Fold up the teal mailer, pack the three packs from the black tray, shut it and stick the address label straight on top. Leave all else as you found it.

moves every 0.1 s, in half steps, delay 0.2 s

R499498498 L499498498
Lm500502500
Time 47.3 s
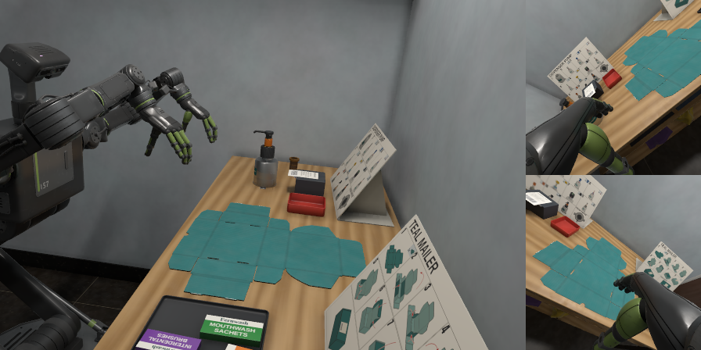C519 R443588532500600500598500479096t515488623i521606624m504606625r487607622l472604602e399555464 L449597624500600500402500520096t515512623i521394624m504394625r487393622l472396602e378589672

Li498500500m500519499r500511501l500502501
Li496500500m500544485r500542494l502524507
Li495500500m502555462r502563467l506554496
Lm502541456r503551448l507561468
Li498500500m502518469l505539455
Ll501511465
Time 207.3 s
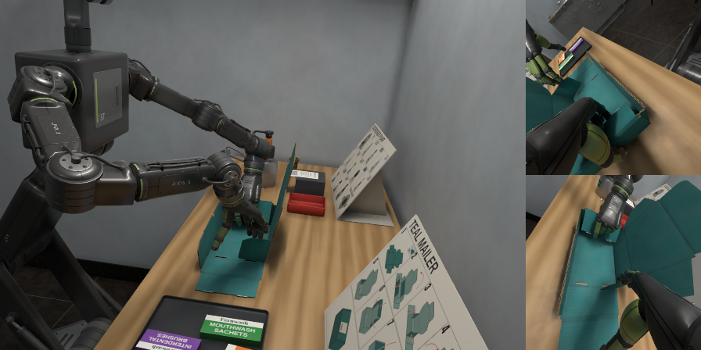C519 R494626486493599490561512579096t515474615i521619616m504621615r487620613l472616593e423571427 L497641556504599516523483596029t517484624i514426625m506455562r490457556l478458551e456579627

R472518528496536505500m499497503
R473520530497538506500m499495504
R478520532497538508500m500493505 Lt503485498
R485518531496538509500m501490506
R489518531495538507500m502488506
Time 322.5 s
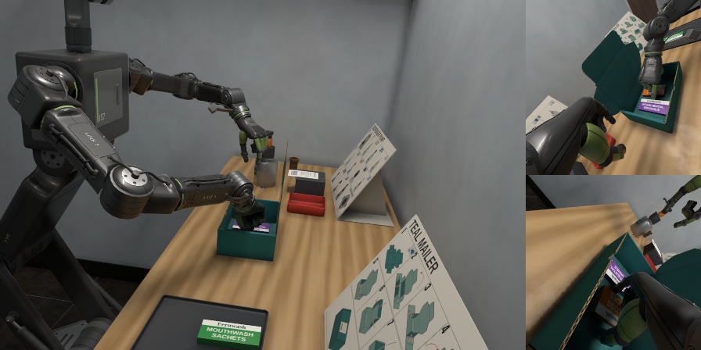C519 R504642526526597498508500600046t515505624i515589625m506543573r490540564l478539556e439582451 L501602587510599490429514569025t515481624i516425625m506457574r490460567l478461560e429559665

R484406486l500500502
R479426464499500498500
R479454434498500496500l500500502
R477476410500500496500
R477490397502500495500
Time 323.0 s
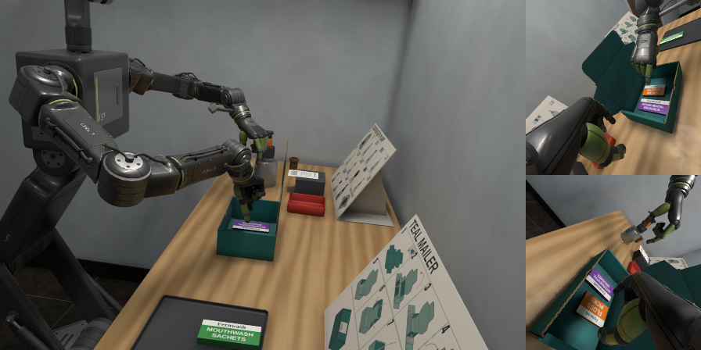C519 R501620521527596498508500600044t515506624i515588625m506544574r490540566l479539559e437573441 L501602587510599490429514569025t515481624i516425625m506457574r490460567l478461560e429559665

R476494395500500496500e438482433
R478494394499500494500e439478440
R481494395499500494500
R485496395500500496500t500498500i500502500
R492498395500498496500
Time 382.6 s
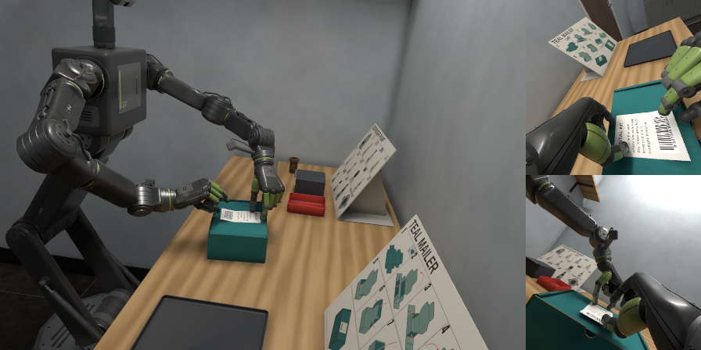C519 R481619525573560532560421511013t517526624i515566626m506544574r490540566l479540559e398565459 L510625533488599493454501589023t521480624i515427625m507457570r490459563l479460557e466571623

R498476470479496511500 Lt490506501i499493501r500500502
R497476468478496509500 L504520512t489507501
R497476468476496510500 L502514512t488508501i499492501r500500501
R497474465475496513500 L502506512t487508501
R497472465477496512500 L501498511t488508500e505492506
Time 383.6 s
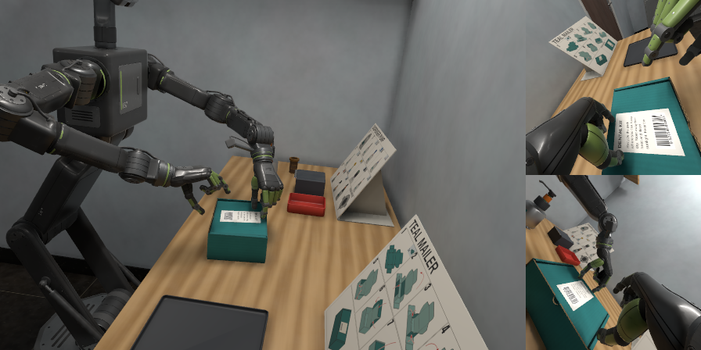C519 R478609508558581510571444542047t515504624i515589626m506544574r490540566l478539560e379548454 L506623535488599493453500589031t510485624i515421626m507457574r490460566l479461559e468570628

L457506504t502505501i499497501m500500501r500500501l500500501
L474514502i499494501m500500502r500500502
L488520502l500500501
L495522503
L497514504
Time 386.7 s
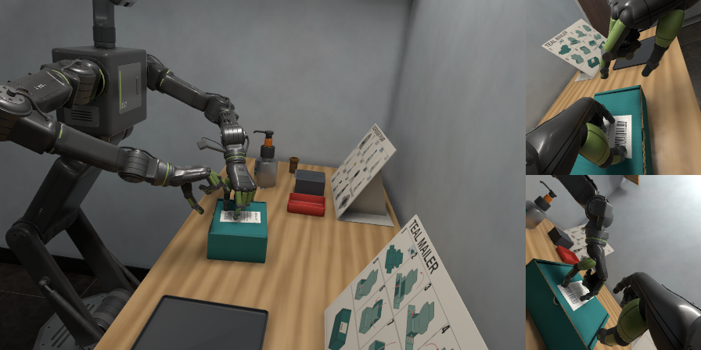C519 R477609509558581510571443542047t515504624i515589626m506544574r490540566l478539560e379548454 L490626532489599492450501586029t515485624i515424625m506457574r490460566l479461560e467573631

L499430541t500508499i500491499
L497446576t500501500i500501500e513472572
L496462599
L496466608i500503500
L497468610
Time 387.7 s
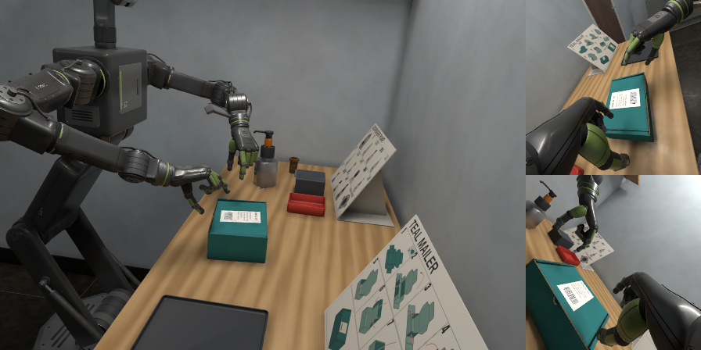C519 R478609509558581510571443542047t515504624i515589626m506544574r490540566l478539560e379548454 L490605572489599493449501586047t515496625i515411625m506457574r490460566l479461560e465562673

hold
hold
hold
hold
hold
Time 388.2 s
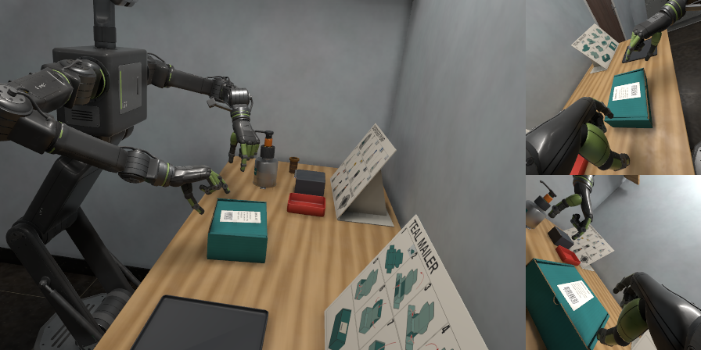C519 R478609508558581510571443542047t515504624i515589626m506544574r490540566l478539560e379548454 L490604577488599493450500586047t515496625i515411625m506457574r490460566l479461560e464561676

L498498505
hold
hold
hold
hold
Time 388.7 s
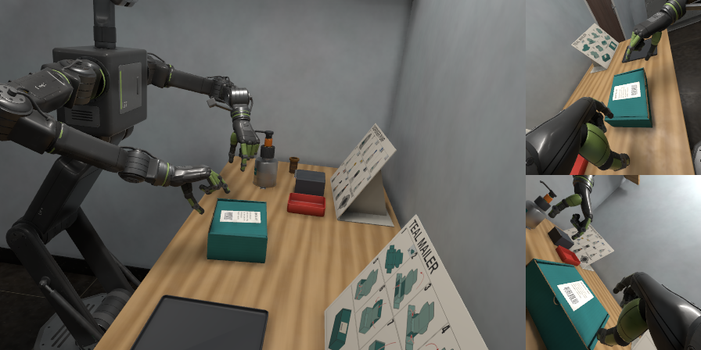C519 R478609509558581510571443542047t515504624i515589626m506544574r490540566l478539560e379548454 L490604578488599493450500586047t515496625i515411625m506457574r490460566l479461560e464561676

hold
hold
hold
hold
hold
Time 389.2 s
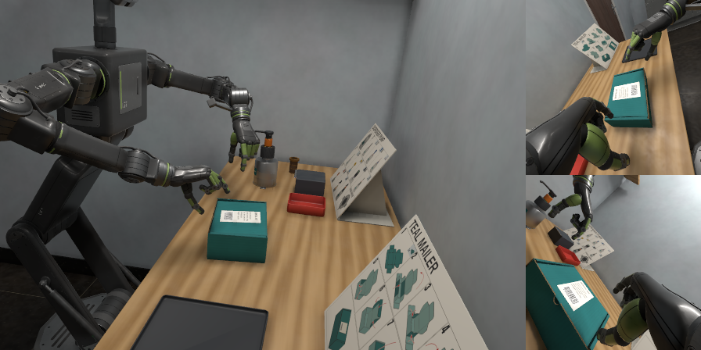C519 R478609509558581510571443542047t515504624i515589626m506544574r490540566l478539560e379548454 L490604578488599493450500586047t515496625i515411625m506457574r490460566l479461560e464561676

hold
hold
hold
hold
hold
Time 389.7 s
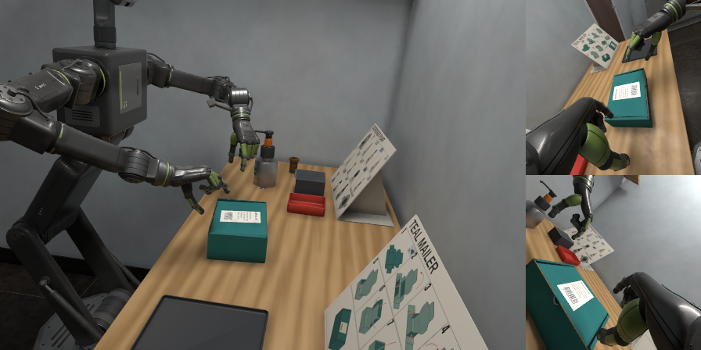C519 R478609509558581510571443542047t515504624i515589626m506544574r490540566l478539560e379548454 L490604578488599493450500586047t515496625i515411625m506457574r490460566l479461560e464561676

done
